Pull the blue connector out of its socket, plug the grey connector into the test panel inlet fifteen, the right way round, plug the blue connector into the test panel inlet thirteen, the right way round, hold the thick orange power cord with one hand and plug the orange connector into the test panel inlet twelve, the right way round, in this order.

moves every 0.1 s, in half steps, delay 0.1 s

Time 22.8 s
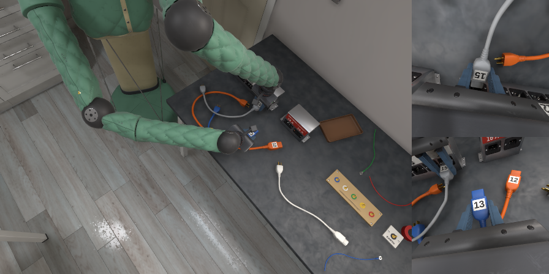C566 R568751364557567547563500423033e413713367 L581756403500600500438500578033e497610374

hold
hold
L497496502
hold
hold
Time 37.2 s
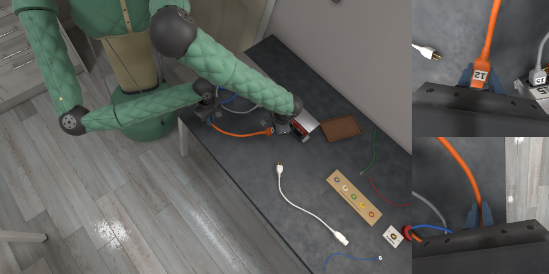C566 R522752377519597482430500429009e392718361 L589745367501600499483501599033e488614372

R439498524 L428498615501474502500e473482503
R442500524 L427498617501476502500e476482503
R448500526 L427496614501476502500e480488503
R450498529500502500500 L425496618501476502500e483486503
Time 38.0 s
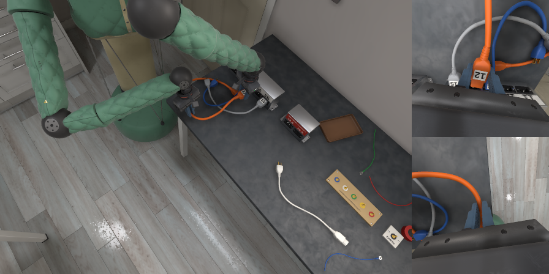C566 R501751387519597482429501429009e374723360 L559745414501600499448501585033e478603374

R481514538e496500500 L442522611502480503500
R501528532499504503500e511486491 L471544582501488502500
R517536523e521490496 L501558551
R522526517e522502505 L517542527
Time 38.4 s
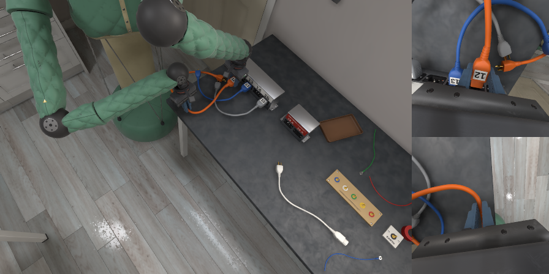C566 R499756395518597482429500429009e375723359 L551754434500600500436500577033e485612372

R518510514 L519516519
R511498510 L510498513500502500500
hold
hold
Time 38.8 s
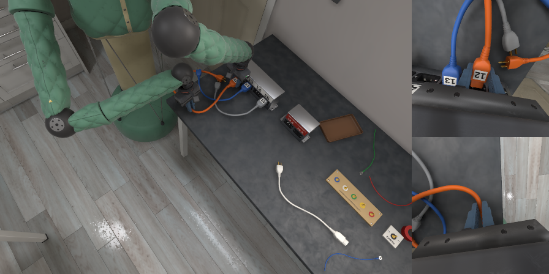C566 R502758397518597482429500429009e377723360 L554756436499600500436499577033e490615372

hold
R506498501 L507496503
R513498506 L514496508
R519498512 L517498513
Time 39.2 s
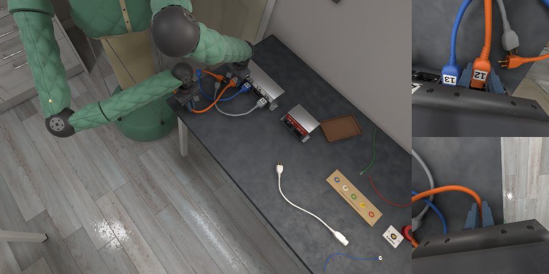C566 R502758398518597482429500429009e378723360 L555756437500600500436499577033e490615372

R517498513 L514498515
R510498508 L511496510
hold
R500498500
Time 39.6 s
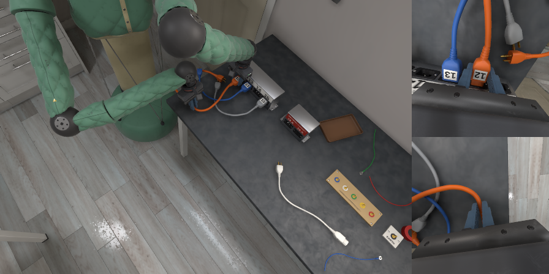C566 R505758399517597482429500429009e381724362 L557756438499600500436500577033e494616372

L502496503
R503498501 L503496505
R508498505 L513496513
R514498510 L524496520
R516498514 L529496524
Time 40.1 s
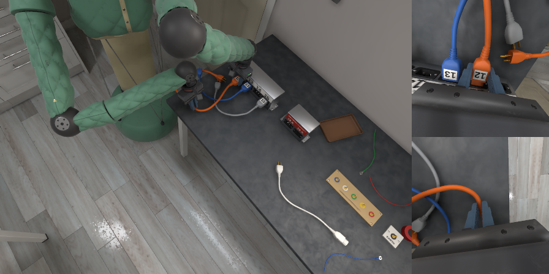C566 R505758400518597482429500429009e382724362 L557756439499600500436500577033e495616372

R514498510 L530496526
R509498506
L521496518
hold
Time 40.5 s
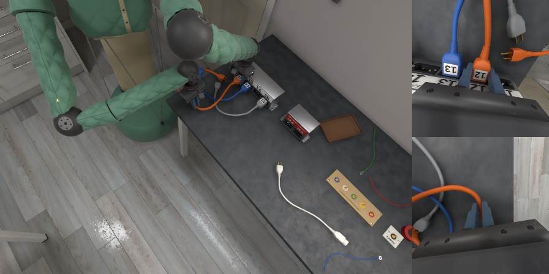C566 R507758401518597482429500430009e385724363 L559756440498600499437500578033e499617373

L521496518
L519496516
L509496506504500495500
L497496499
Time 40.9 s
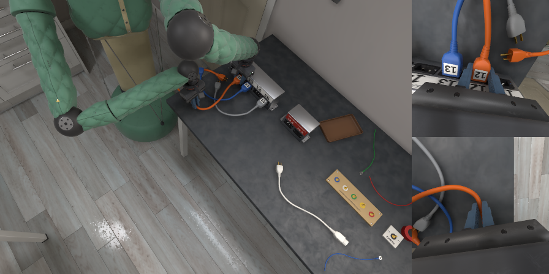C566 R507758402518597482429500429009e385724363 L559756440498600499437500578033e500617373

L496496498
hold
R500496500501502497500 L497496499
hold
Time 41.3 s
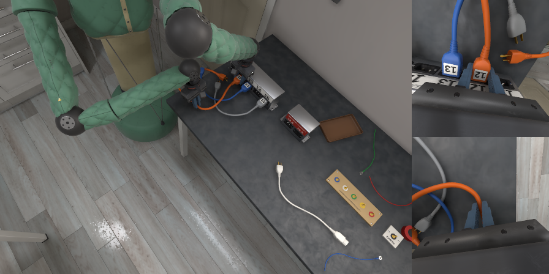C566 R508758402517597482429499430009e385724363 L559756440498600499437500578033e497617373

hold
R500508500
R500516500
R500520500
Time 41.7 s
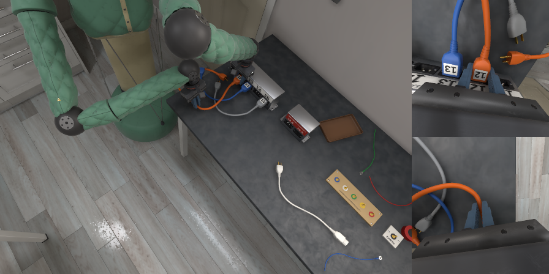C566 R508759402518597482429500430009e385724363 L559756440499600499437500577033e497617373

R499516498500502500531 L496496498501500497513
R499510498
R498504501
hold
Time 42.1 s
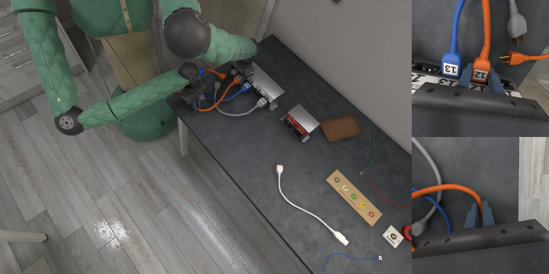C566 R508762402518597482429500430021e384726364 L559756440499600499436500577043e496617372

L498496501
hold
R499494503 L498494501
R496474505 L498472501
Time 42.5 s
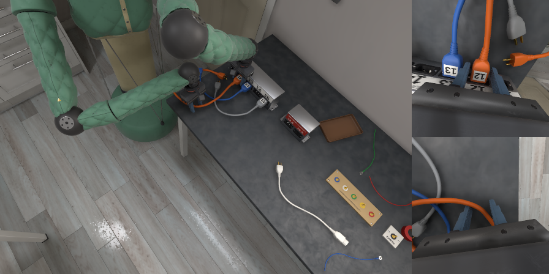C566 R508763402518597482428500430040e384726364 L559756440500600500437500577046e495617372

R489448509500500500505 L498446501500500500504
R485422514e511452469 L498420501
R483406515500500500521e516426454 L497404502500500500517
R485396514e519422455 L497396502
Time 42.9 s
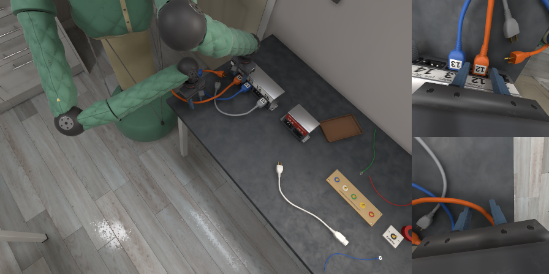C566 R507754403518597482428500430044e385722361 L559747440500600500436500577050e493608374

R489398512500500500508e519412455 L498400504500500500507
R491412508e517422463 L499416503
R493434504e510448478 L498438501
R495468503 L498468501
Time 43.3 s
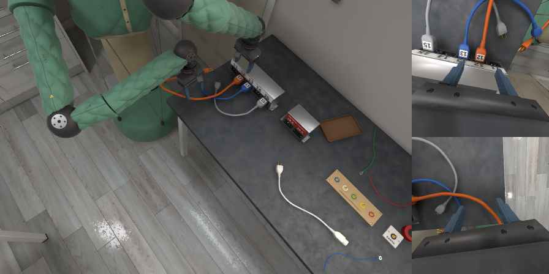C566 R505735405518597481429500430069e390705352 L559727440500600499437501577070e485591379

R497486502 L498486501
hold
hold
hold
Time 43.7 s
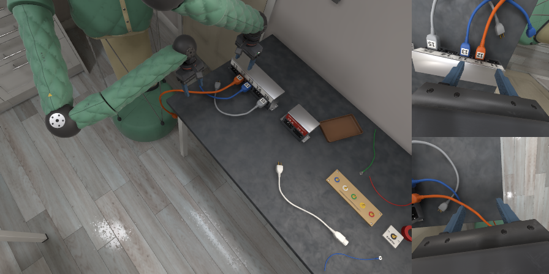C566 R504731406518597482428500430069e391702352 L559724440500600500437500577070e483588381

hold
hold
R498496501
hold
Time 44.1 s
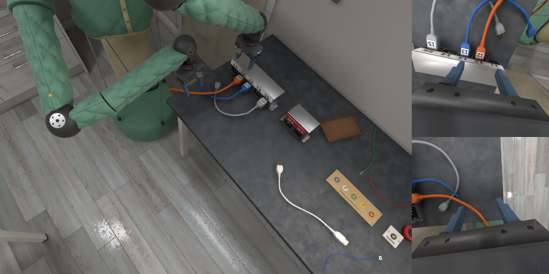C566 R504731406518597482428500430069e391702352 L559724440500600500437500577070e483588381

hold
hold
hold
hold
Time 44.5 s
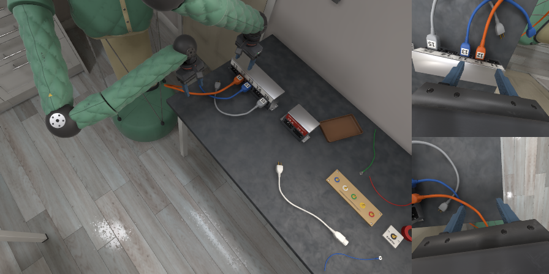C566 R504731406518597482428500430069e391702352 L559724440500600500437500577070e483588381

hold
hold
hold
hold
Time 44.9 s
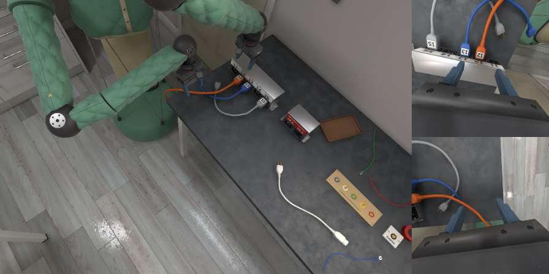C566 R504731406518597482428500430069e391702352 L559724440500600500437500577070e483588381

hold
hold
hold
hold
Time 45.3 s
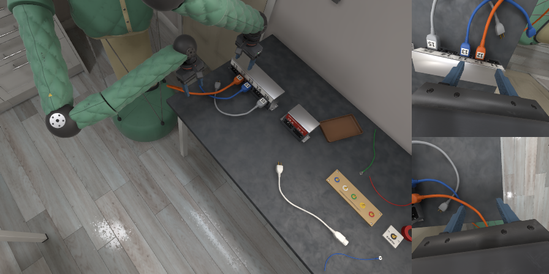C566 R504731406518597482428500430069e391702352 L559724440500600500437500577070e483588381

hold
hold
hold
hold
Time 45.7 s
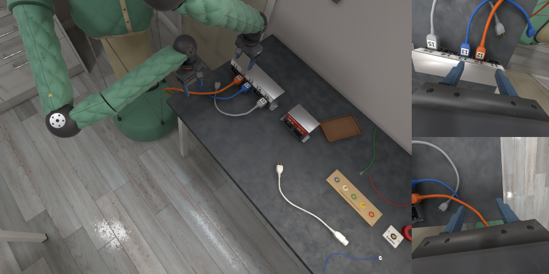C566 R504731406518597482428500430069e391702352 L559724440500600500437500577070e483588381

hold
hold
hold
hold
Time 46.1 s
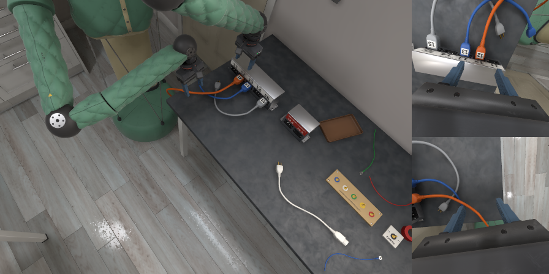C566 R504731406518597482428500430069e391702352 L559724440500600500437500577070e483588381

hold
hold
hold
hold
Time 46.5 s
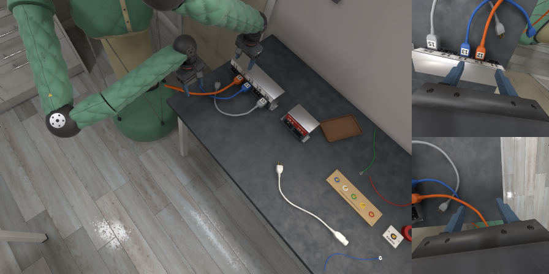C566 R504731406518597482428500430069e391702352 L559724440500600500437500577070e483588381

hold
hold
hold
hold
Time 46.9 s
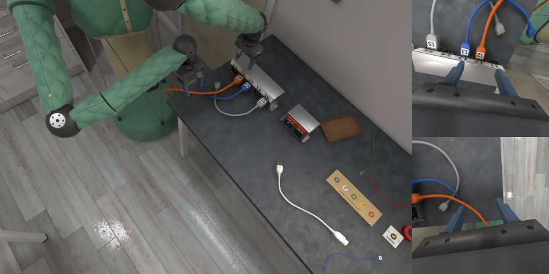C566 R504731406518597482428500430069e391702352 L559724440500600500437500577070e483588381

hold
hold
hold
hold
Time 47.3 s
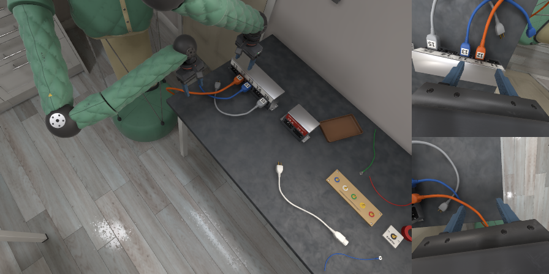C566 R504731406518597482428500430069e391702352 L559724440500600500437500577070e483588381

hold
hold
hold
hold
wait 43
done
